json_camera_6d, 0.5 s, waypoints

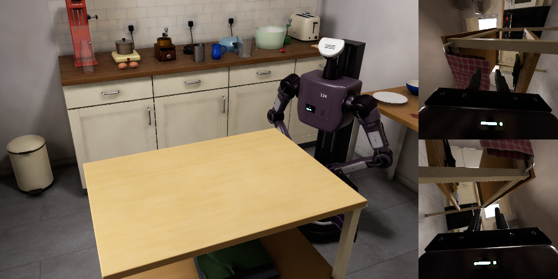R 345 133 2037, -54 4 -84, 27 -94 -22, 29. L 473 202 1909, -82 -11 -57, -28 94 22, 30. Base. Camera 1597, 0 -88 -47
{"right": {"position": [0.345, 0.133, 2.037], "rotation": [0.796, 0.347, -0.495, 0.273, -0.937, -0.218], "gripper": 0.029}, "left": {"position": [0.473, 0.202, 1.909], "rotation": [-0.507, -0.334, 0.795, -0.277, 0.936, 0.216], "gripper": 0.030}, "base": [0.000, 0.000, 0.000]}

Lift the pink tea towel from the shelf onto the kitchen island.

{"right": {"position": [0.345, 0.133, 2.037], "rotation": [0.796, 0.347, -0.496, 0.273, -0.937, -0.218], "gripper": 0.029}, "left": {"position": [0.473, 0.202, 1.909], "rotation": [-0.507, -0.333, 0.795, -0.277, 0.936, 0.216], "gripper": 0.030}, "base": [0.013, 0.105, -0.226]}
